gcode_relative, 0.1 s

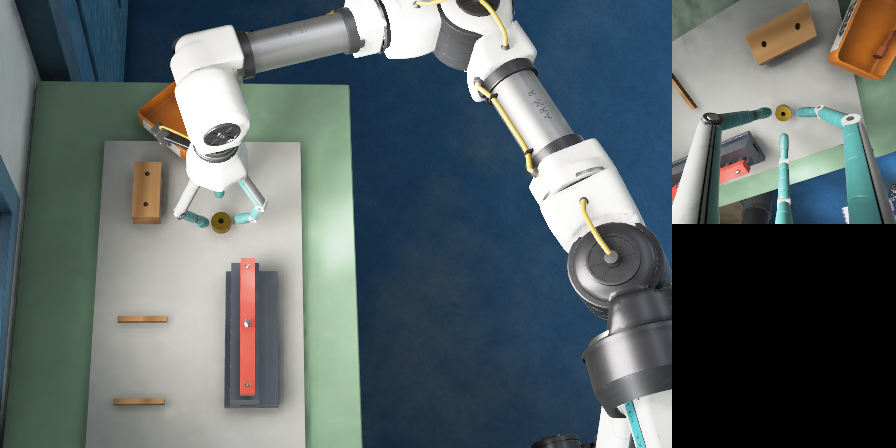R 482 -496 58, 0 0 -100, -89 -45 0, 44, tips 0 -28 200, 24 15 200, -24 14 199. Base. Camera 540 180 1544, -13 -39 -91, -98 18 7

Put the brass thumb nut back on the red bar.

G91 G1 X0.4 Y0.6 Z-6.6 A0.0 B0.0 C0.0 S43.6
